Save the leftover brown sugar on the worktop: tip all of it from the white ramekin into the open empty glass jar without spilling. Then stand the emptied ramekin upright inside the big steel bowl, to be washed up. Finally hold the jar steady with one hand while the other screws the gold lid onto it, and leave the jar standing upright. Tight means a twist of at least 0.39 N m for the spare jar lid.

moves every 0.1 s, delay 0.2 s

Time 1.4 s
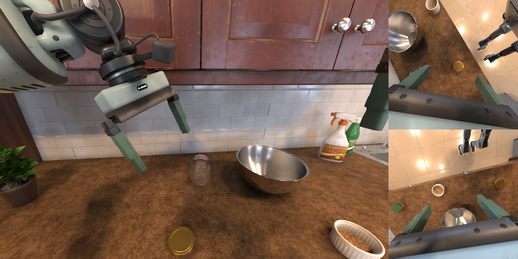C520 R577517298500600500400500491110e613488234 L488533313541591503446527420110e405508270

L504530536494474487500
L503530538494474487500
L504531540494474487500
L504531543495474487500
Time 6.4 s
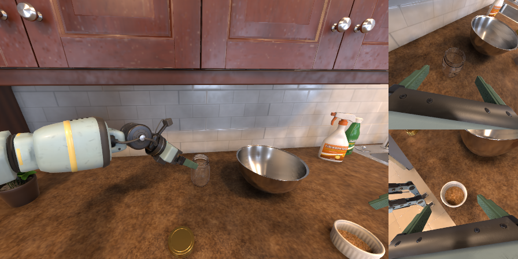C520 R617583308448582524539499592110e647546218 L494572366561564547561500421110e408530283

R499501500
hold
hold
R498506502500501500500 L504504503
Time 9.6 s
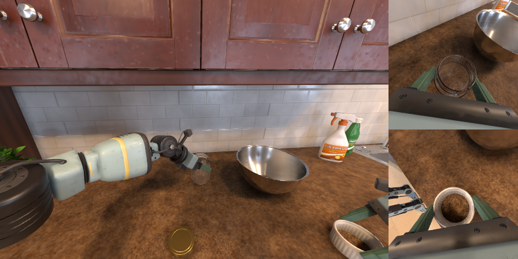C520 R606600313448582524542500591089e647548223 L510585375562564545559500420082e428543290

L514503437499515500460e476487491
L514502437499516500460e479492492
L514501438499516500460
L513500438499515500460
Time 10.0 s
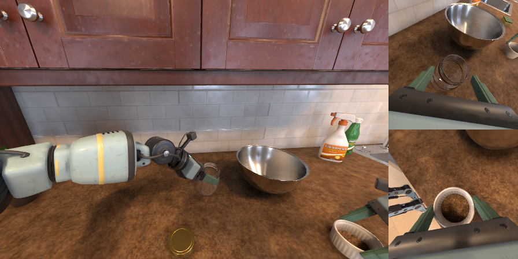C520 R606600313448582524542500591089e647548224 L515581353569564534544501410088e416535287

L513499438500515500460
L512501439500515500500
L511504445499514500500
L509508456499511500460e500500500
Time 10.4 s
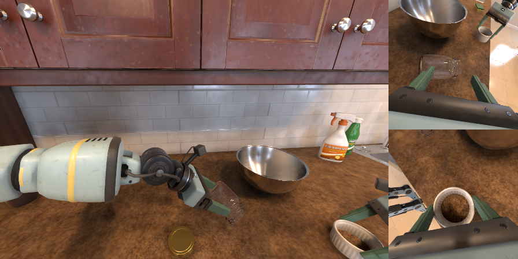C520 R606600313448582524542500591089e647548224 L520581326575564518523501403088e410532284

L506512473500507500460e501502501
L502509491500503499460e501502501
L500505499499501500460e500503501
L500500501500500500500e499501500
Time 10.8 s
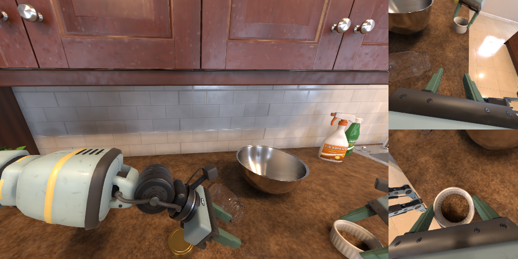C520 R606600313448582524542500591089e647548224 L524585307576564506507501400041e409531283

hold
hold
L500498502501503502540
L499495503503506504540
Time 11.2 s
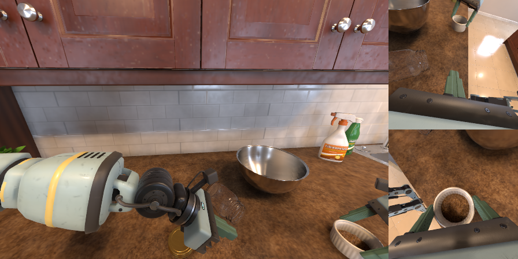C520 R606600313448582524542500591089e647548224 L524586306577564505506500400000e409532283

L499489506506512509540
L498484510508518513540
L498483512509520515540
L498486512511519516540
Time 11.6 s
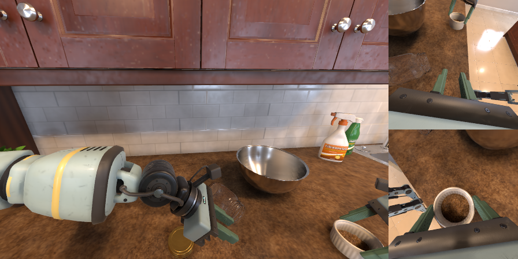C520 R606600313448582524542500591089e647548223 L524584307574568502500504400029e411533284

L499488514513518517539
L500492516514516518500
L500494517515515518500
L500496517516514517500
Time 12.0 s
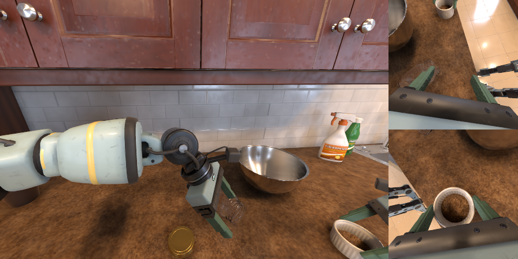C520 R606600313448582524542500591089e647548223 L523577313555583495469515406087e422528286

L500499519517513517500
L502502521518512517500
L503506523519512516500e531487494
L504510524519511515500
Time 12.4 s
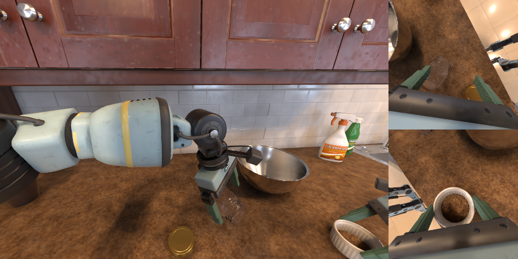C520 R606600313448582524542500591089e647548223 L523575321528596508441524423104e436521285

L504510521516510512500
L503508516512508509500
L501505510508504505500
L501503505504502503500
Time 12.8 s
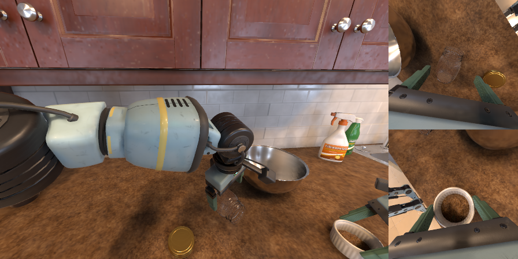C520 R606600313448582524542500591089e647548224 L525578331510595531424527441104e448518283

hold
hold
hold
L500504503
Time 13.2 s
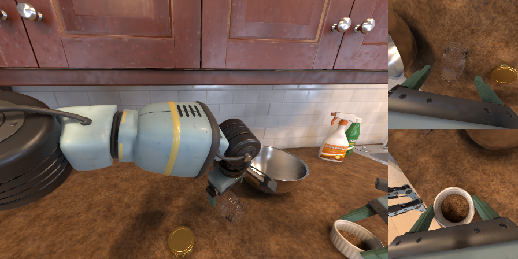C520 R606600313448582524542500591089e647548223 L525580334506593537420527447104e451518282

L500509506
L501519510500501500500e501519508
L501528514e501526510
L502531515
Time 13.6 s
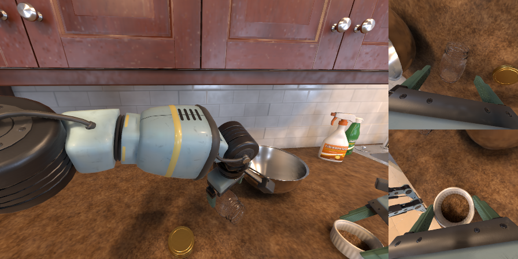C520 R606600313448582524542500591089e647548224 L525582335507593537420527447104e451519283

L502530513
L502525509
L501519507501501500500
L501512505
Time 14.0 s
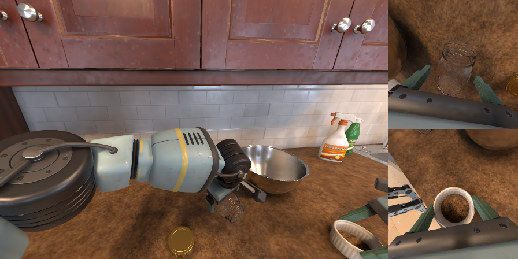C520 R606600313448582524542500591089e647548224 L526596341507593537419527448104e454530287

L501506503e501508502
L500503501e499507502
hold
hold
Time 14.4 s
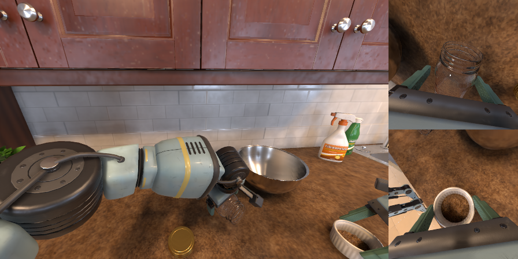C520 R606600313448582524542500591089e647548223 L526600343507592538419527449104e455534288

L501499500500500500460
L500500500500500500460
L500500500500500500460
hold
hold
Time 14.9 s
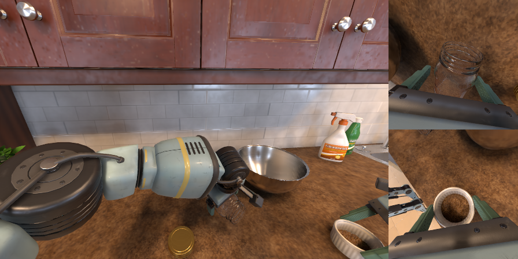C520 R606600312448582524542500591089e647548223 L526600343507592538419527449104e455535288

L500500500500500500460
L500500500500500500460
L500500500500500500490
L500500500500500500490
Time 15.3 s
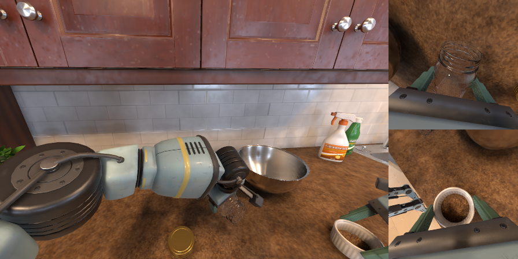C520 R606600312448582524542500591089e647548223 L526600343507592538419527448082e455535288

L500500500500500500490
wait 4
L500495500
L500489500500500499500
L500477498498499498500
L499469494496498495500
L498473487491496488500
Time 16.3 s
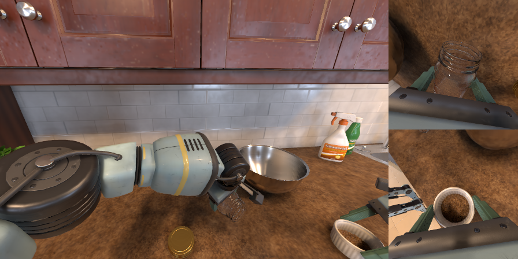C520 R606600312448582524542500591089e647548223 L526598343508592538419528449082e454534287

L497484479485494482500
L497492476482493480500
L498494476482493479500
L499496475482493479500
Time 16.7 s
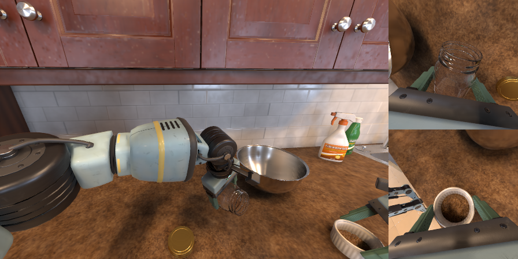C520 R606600312448582524542500591089e647548223 L525587336524594523429533438082e445531288

L499496476482494479500
L499497477482494479500
L500498477481493479500
L501499477481494479500
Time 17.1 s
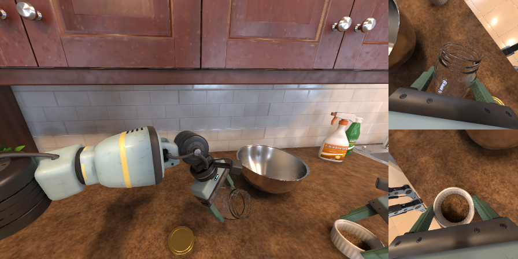C520 R606600312448582524542500591089e647548223 L525585326552585502447534422082e429539290

L500499479482494480500
L500499479482494480500e474534492
L500499479482494480500e476535490
L499501481483493481500
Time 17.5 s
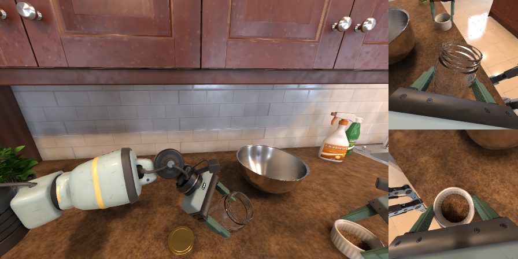C520 R606600312448582524542500591089e647548223 L525585317573567488462525411082e416553288

L498503482483493484500
L498505485485494486500
L498510488488495488500
L499513493493497493500
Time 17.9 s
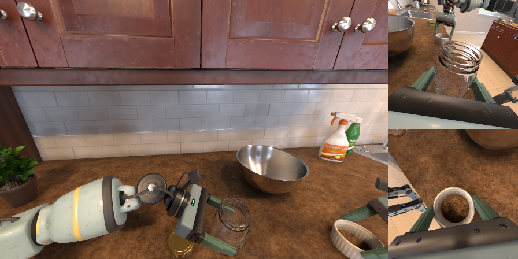C520 R606600312448582524542500591089e647548223 L524586308591537482478507403082e406569283

L500513497
L500509500
L500507499
hold
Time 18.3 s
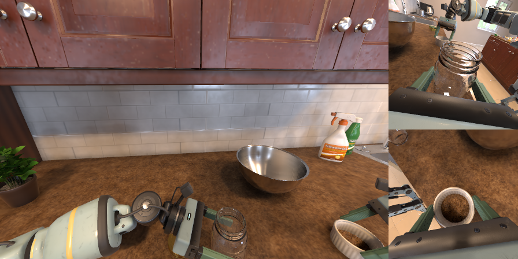C520 R606600312448582524542500591089e647548223 L524591306595528483482500402082e403579279

hold
hold
L500500500
L500501500
hold
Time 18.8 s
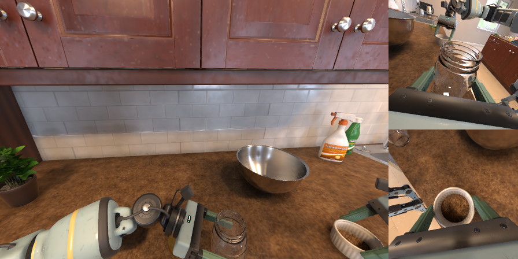C520 R606600313448582524542500591089e647548223 L524593306594528483482500402082e403580279

L500501500
hold
hold
hold
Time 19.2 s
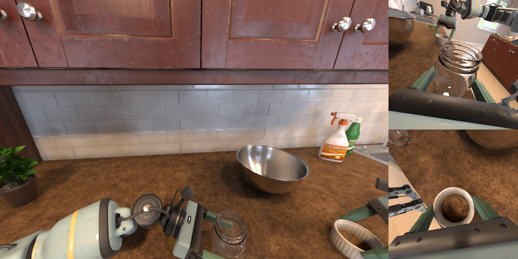C520 R606600313448582524542500591089e647548223 L524593306594528483482500402082e403580279

L500500500
L500501500
L500502500
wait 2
L500502500500500500529
hold
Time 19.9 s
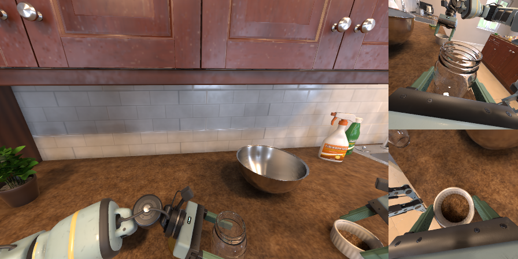C520 R606600313448582524542500591089e647548223 L524594306594528483482500402082e403581279

hold
hold
hold
hold
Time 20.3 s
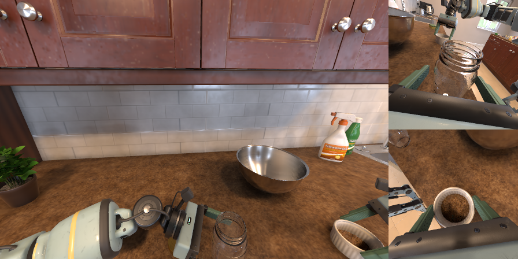C520 R606600313448582524542500591089e647548223 L524594306594528483482500402110e403581279

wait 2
R500494500 L494497501
R499486500 L486493502
R495472499500501500500 L473485505
R487461498500503500500 L462480507498499500500
R472460496499507500500 L457479508493493504500
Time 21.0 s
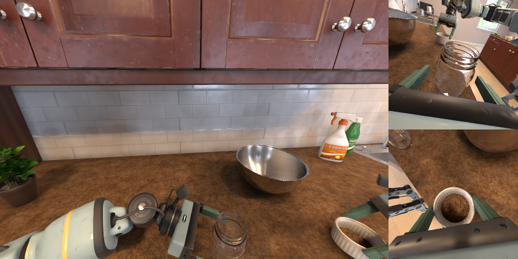C520 R606596312448582524542500591089e647548223 L520592306594528483482500402110e401580278

R458466494498510499500 L459483509488486509500e465463486
R451469493498512499500 L466487509484482512500
R451469493498512500500 L472492507483480513500
R451470493498512500500 L476496506483479514500
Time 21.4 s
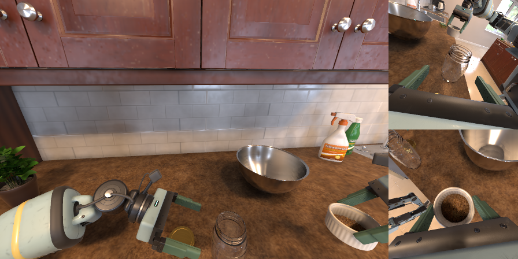C520 R592580311452583528552501585089e647547224 L502584311594535493497487401110e388571272

R450470493497513501500 L479498505483478514500
R449472494495515502500 L482501503483478514500
R448475495494516503500e479506564 L484503500484478514500
R446478496492518504500e472498566 L485505499484478515500
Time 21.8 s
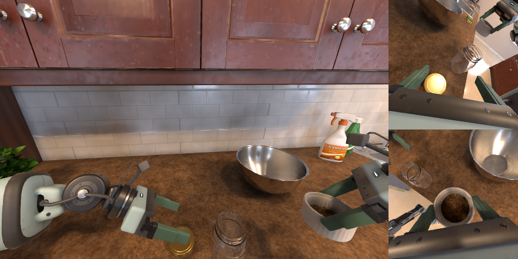C520 R570567308458584534568505574089e645551238 L492582313584553510533465412110e380551268

R445480496490520506500e463492566 L486506498484477515500
R446487495488520508500e462491556 L487508499485477515500
R447492494487520509500e462490546 L488507500485478515500e522460501
R449497492486520510500e465492538 L489506500485477515500
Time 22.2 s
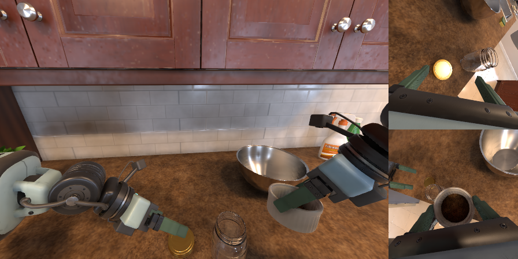C520 R546558306461586533584519551089e633551266 L486584313565573521567459438110e382530265

R451501491485519512500e467495531 L490506500485477515500e524476507
R454505491486518512500e470499524 L490507501486477514500e522489510
R457507492487517511500e472501521 L490508503486477514500
R464506492489514510500e477501516 L491506503486476514500e526491512
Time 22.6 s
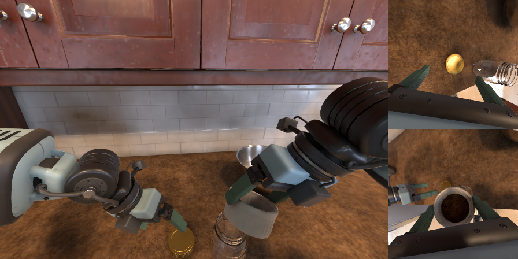C520 R527557303457586528590537523089e617548284 L481587313542588521589465469110e392516267

R472504494491511508500 L492506502486476514500e524499514
R483502496494507505500 L493507502487477514500
R491501498497503503500 L493505502488479513500
L495504501491484509500
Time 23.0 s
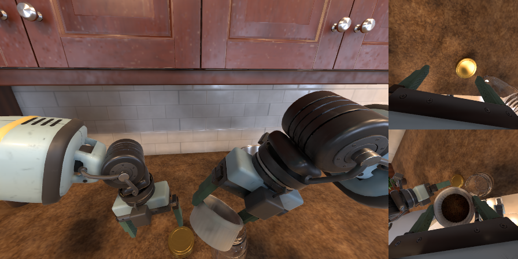C520 R509560300450584523585552495089e606548292 L477590314514598511598485514110e402514272

L497502500494491505500
L498501500497496503500
R500499500
hold
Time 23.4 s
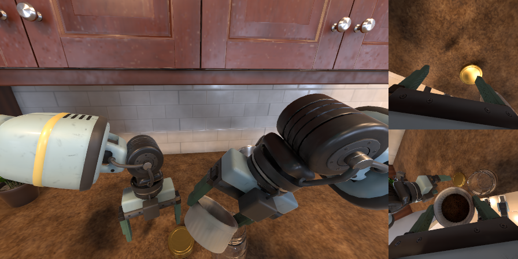C520 R508560300449583522584554493089e605548292 L475592314501600500594500535110e411513276

hold
hold
hold
hold
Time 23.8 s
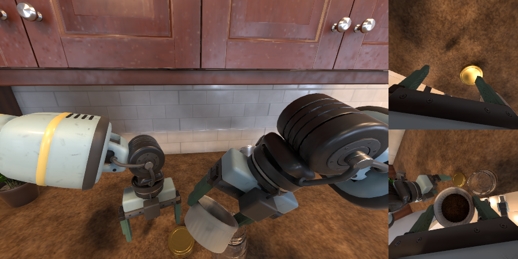C520 R508560300449583522584553493089e605548292 L475592314500600500594500535110e412513276

R501500500498500503500
R502501501495500506500
R503503502491500512500
R505505503488500517500
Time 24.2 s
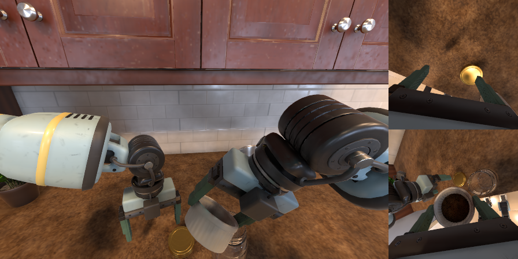C520 R509560300447582521583556492089e606549292 L475592314500600500594500535110e412513276

R506504503486500520500
R506502504485500521500
R506500504486500520500
R506499504486500519500
